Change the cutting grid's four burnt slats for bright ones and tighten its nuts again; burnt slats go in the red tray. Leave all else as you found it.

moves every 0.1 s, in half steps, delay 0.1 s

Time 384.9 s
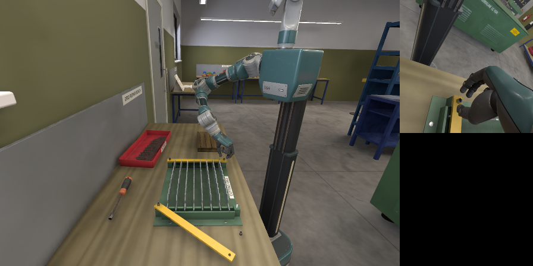C522 R536619466500600500595500470026t515523626i523572627m506558620r490540566l479539559e505544546

Rt501468498i493532497m500484461
Rt501476496i495521496m501497469
Rt500485497i496509497m501499485
Rm501499494
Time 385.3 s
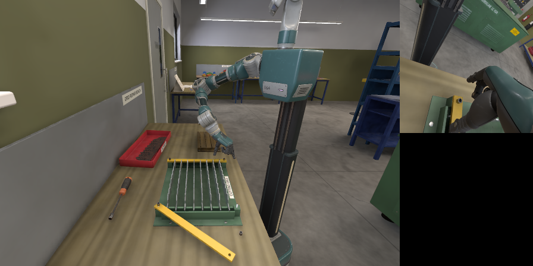C522 R536619466500600499595500470069t515489623i516604624m506543578r490540566l479539559e505544546

Rm500500496
Rt500499500
hold
hold
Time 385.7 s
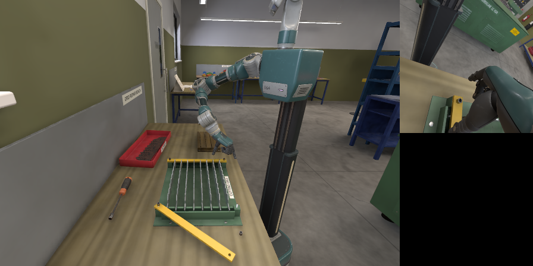C522 R536619466500600499595500470072t515487623i515605624m506544575r490540566l479539559e505544546

R502502499500504500500t500507502i500498501
R502504499500508500500t500512502i500493502
R502506499502510499500i500489501
R503504497500510500500t500510500i500487500
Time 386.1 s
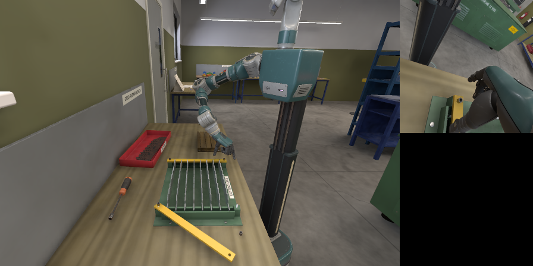C522 R536620466501600500594500465058t515498625i515598626m506544575r490540566l479539559e505544547

R503504497501508502500t500508495i500489494
R502504499501508502500t500509491i500489487
R503506497500510500500t500511484i500489484
R501506498500510500500t501509486i501490488
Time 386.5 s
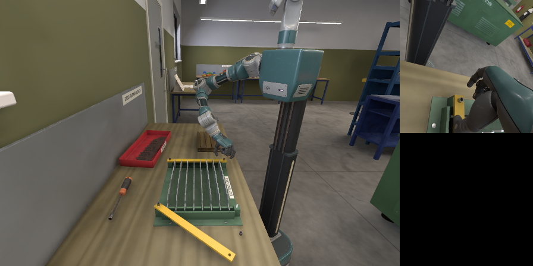C522 R536622465500600500591500458033t516513612i516578610m506544575r490540566l479539559e506544548

R502504499500510500500t501511491i501490495
R502504499500508500500t501511496i501491499
R504504499500508500500t501510499i501495500
R503506497500508500500t501508500i501495500
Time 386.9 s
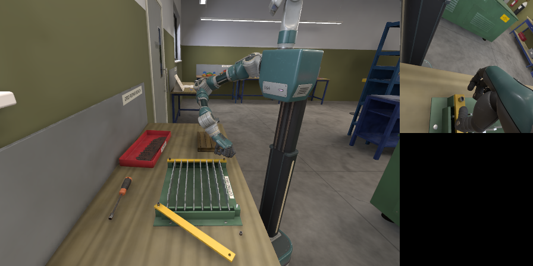C522 R536623465500600500588500453017t517524606i517569608m506544575r490540566l479539559e507544549

R501512498500506500500t500499500i500499499
R502518499t499497499i500495499m500500498r500500499l500501499
R504520501t500499500i500497500m500499500r500500501l500501500e499502496
R504520499t500503500r500500501l500500501
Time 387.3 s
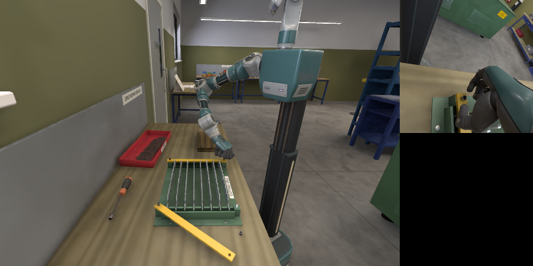C522 R536627465501600500587500450014t517525606i518565607m506543574r490540566l479539559e507545548

R501512498t501504500m500500501
Rt500501499i500498499
Rt500504498i501495498m500500498r500500497l500500498
Rt500499500i500499500m500501500r500500499l501500500
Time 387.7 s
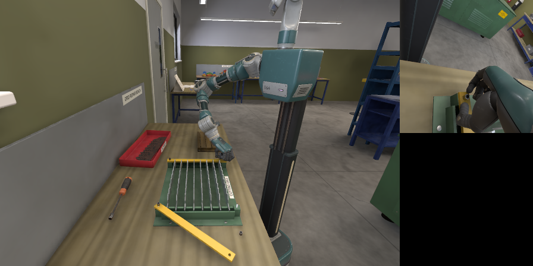C522 R536628465501600500587500450010t517528606i518563607m506543574r490540566l478539559e507546548

Rt500503500i500498500m500500499r500500499l500500499
Rt500500501i499503501m500500501r500500501l500500501
Rt500504501i500496501m500500501
Rt500504501
Rt500504500
Rt500503500i501494500
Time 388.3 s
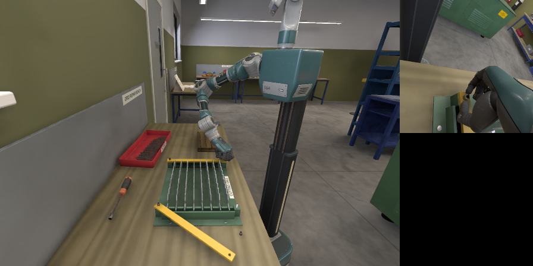C522 R536628465501600500587500450003t517533607i518560608m506543574r490540566l478539560e507546548

Rt500502500
Rt500502500i500499499
Rt500501500
Rt501509494i502488493m500500499r500500499l500500499
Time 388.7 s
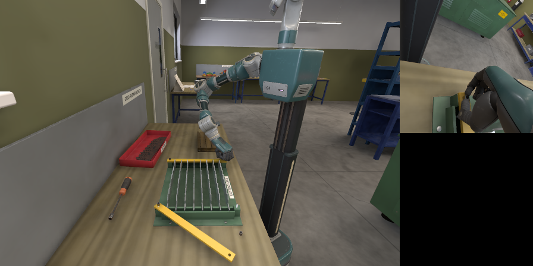C522 R536628465501600500587500450000t517536607i518558608m506543574r490540566l478539560e507546548

Rt503519487i505478485m500500497r500500497l501500497
Rt504525481i507472478
Rm500500497r500500497l501501497
R502500501501502502500t504526480i507473477m500500497r500500497l501501497
Rm500500497r500500497
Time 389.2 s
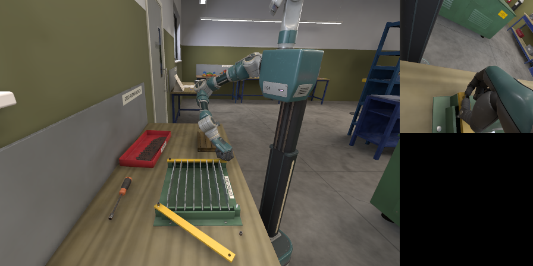C522 R536628465501600500587499450000t517537606i518557609m506543570r490540562l479540556e507546548

R502500501501504502500i507472476m500500497r500500497l500500498
R502500501501508502500
R502500501500518500500m500500497r500501497l500500498
R502500501498530501500
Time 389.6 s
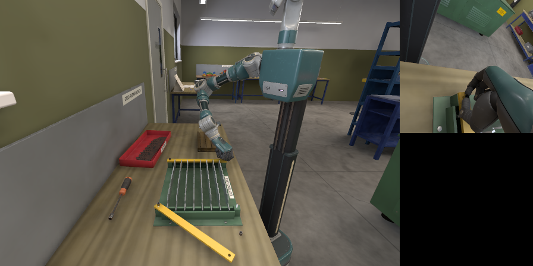C522 R536627465500600500583500444000t517537606i518557609m506544566r491540558l479540553e508545549

R502500501499544502500m500500497l500501498
R502500499501552502500
R502500499501554502500m500501498r499501499l500501499
R500500500499552502500
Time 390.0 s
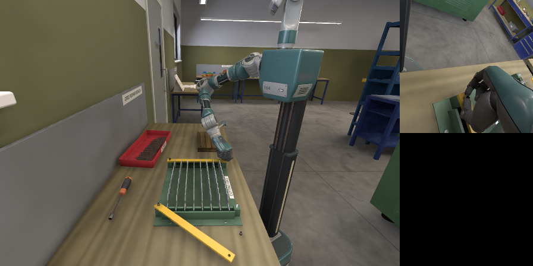C522 R536627465500600500562500422000t514537606i519558609m506544564r491541557l479541551e512544556

R500500500498548501500
R502500499500542500500m500501500r500502499l500501500
R502500499501536502500
R502500499501526502500
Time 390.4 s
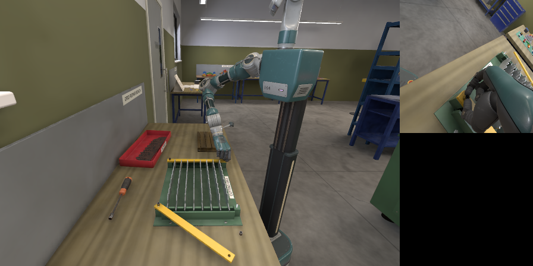C522 R536627465501600500533500406000t513537606i519558609m506545563r490543556l478542551e517546562

hold
hold
hold
Rt508522484i506475481m500500499l500500499
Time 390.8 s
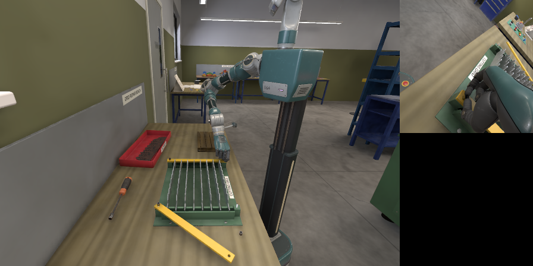C522 R535627465500600500525500403000t514538606i518557609m506545563r490543556l478542551e518546562

Rt505512493i503486492
R504500501500502500500t500501500i500499500m500500501l500500501
R506500500t500499500i500501500m500500501l500500501
Rt500498500i500502500
